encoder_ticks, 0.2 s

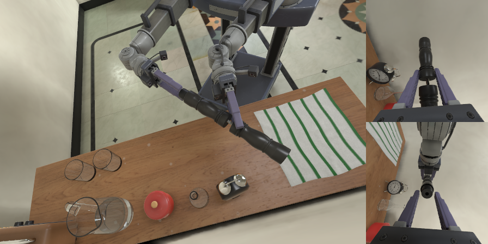R joints -1 101 101 90 -79 0, 696 72 279, 18 98 0, 0 0 100, 40. L joints -6 40 52 -90 -45 -1, 724 268 280, 78 63 0, 1 -2 100, 40. Torso joints 591. Camera 909 320 723, -27 -37 -89, -52 83 -20
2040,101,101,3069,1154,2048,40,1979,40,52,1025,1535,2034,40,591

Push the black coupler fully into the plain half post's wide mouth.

2051,105,105,3069,1114,2049,40,1979,40,52,1025,1534,2034,30,591
